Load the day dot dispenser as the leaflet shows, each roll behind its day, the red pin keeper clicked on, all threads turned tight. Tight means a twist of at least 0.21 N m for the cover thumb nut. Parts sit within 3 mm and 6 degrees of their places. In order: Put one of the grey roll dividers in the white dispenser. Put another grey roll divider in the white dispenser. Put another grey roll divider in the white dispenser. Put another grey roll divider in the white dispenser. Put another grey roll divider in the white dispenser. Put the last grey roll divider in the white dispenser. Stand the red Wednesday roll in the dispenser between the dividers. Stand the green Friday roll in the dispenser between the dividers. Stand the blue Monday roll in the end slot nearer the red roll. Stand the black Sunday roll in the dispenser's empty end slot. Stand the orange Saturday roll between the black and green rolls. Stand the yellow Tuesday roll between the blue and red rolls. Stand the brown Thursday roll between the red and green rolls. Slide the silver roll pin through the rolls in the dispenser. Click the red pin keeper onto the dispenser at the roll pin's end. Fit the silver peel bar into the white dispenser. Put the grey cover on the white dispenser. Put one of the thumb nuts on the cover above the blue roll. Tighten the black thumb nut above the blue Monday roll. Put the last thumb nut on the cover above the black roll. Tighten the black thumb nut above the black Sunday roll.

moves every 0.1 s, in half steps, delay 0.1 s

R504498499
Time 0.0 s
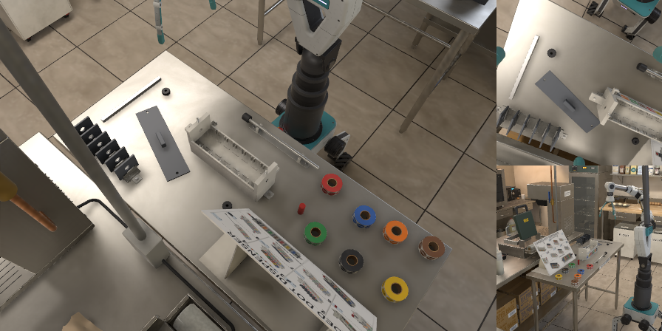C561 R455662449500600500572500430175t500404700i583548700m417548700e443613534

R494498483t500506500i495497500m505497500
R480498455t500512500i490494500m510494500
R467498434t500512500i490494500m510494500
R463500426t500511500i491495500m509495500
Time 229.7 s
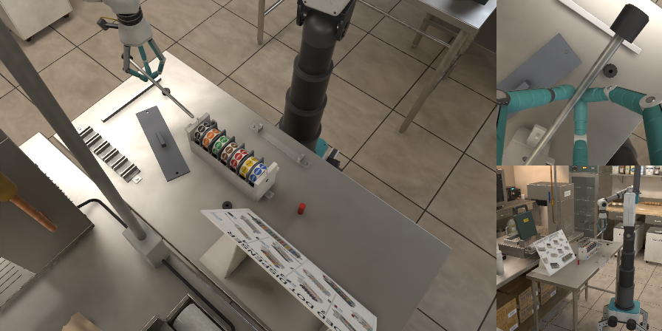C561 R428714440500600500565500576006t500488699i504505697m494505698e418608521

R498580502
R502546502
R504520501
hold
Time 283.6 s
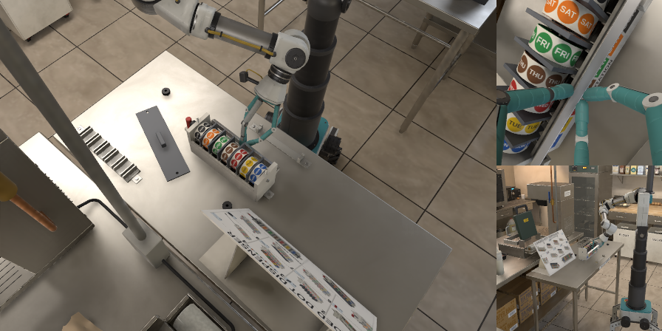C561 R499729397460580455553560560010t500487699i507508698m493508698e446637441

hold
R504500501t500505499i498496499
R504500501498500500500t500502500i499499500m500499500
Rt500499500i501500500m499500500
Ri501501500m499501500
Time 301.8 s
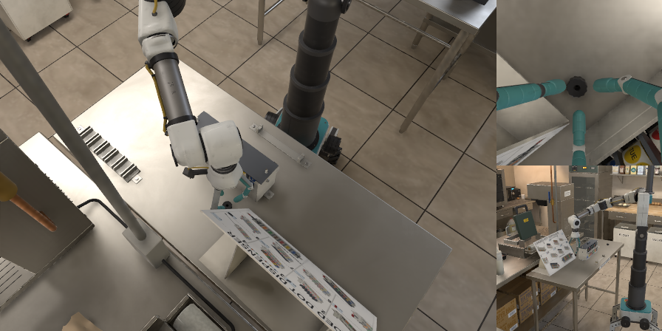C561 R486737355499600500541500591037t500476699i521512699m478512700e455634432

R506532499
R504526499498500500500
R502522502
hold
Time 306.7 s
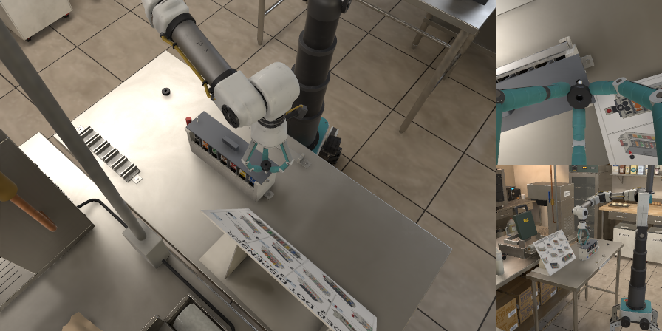C561 R512708367500600500509500400023t500482699i516509699m485508699e452615429

R505504503
R502500502
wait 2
R500504500
R500512500
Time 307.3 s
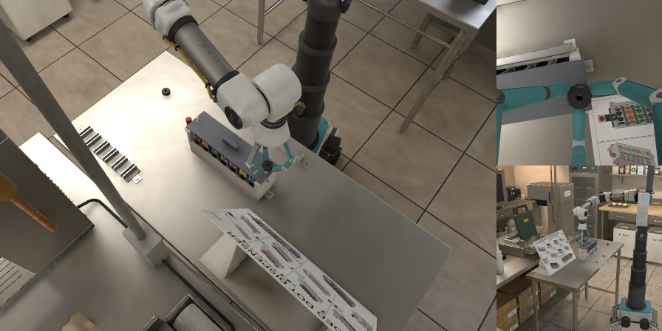C561 R513709367500600500515500401023t500482699i516509699m485508699e452615429

R500518500
R502518502
R502512502
hold
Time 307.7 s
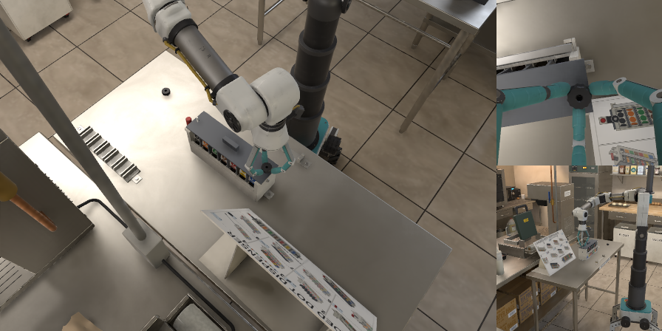C561 R512713367500600500515500401023t500482699i516510699m485508699e452617429

hold
hold
R502504502
R502508502500506500500
R502508502500542500500
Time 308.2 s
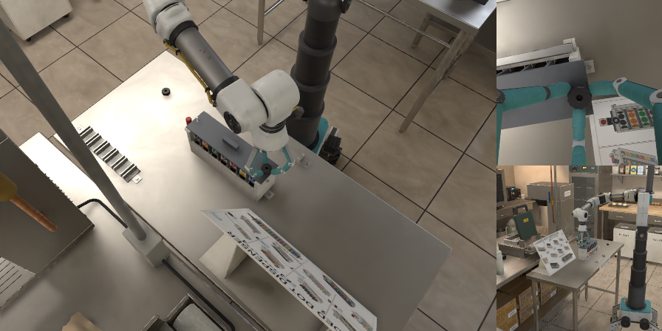C561 R512714367500600500515500401023t500483699i516510699m485508699e452618429

R503502503500584502500i491492497m509494497
R505500503500614502500
R505498503500626502500
R505498503500628500500
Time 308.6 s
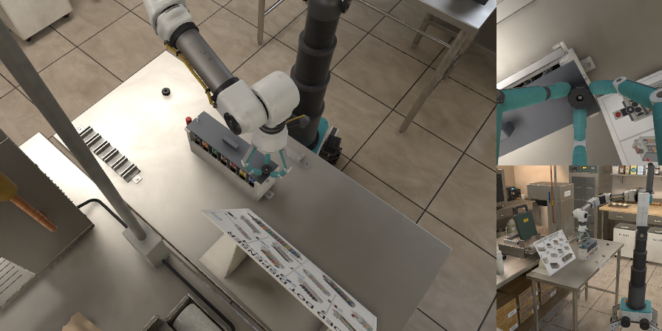C561 R512714367500600500467500406023t500483699i517509699m486509699e453619429

R505498503498630500500
R504496501498628500500i489494497m508493498
R504496501498628500500
R504496501500628500500
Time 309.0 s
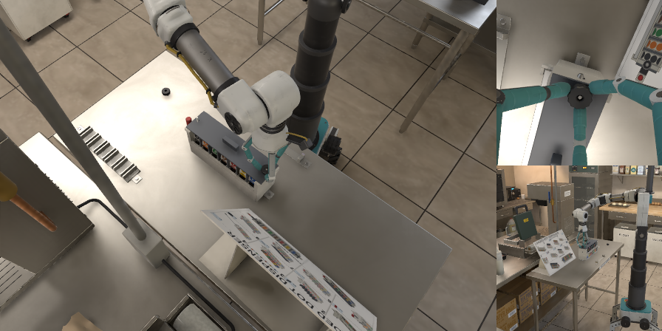C561 R512714367500600500410500456023t500483699i517509699m486509699e452620429

R504496501500630500500e500502500
R502496502500630500500
R502498502498628500500
R502498502498628500500m507492497
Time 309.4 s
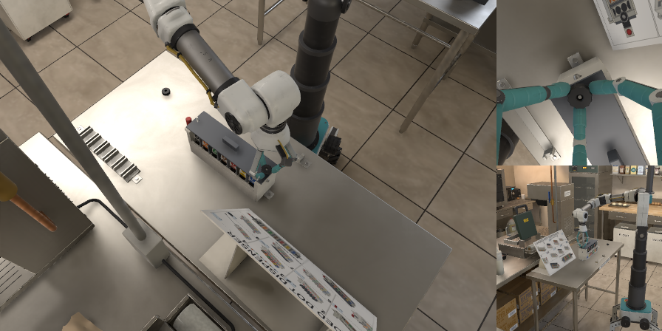C561 R512714367500600500405500532023t500482699i517509699m486509700e452621430

R502498502500628500500
R502498502500628500500
R502498502500628500500
R502496502500628502500
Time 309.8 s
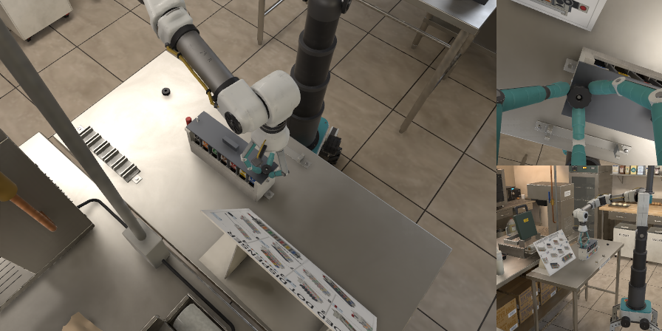C561 R512714367500600500454500589023t500482699i516509699m485507700e452622430

R502496502500628502500t501507498i492496497m506495497
R502498502500628502500t500506499i494497498m505497498
R502498502498630500500t500507498i493497497m506496497
R502496502498630500500i494497498m505496498
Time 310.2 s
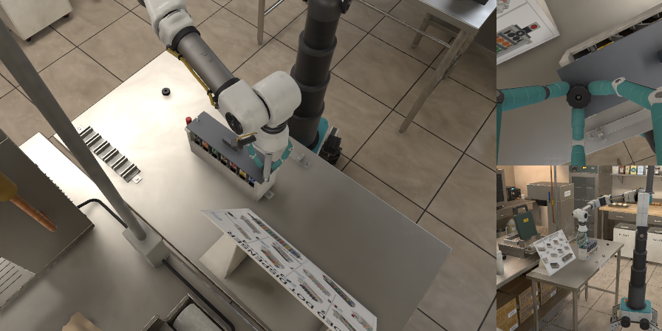C561 R513714367500600500530500595023t500481699i516509699m485508699e452624430

R500496502500628500500
R502496502500628500500i494496498m506496498
R502496502500628500500t500507498i493495497m508495497e500506502
R503496503500628500500t500508498i492494497m509494497
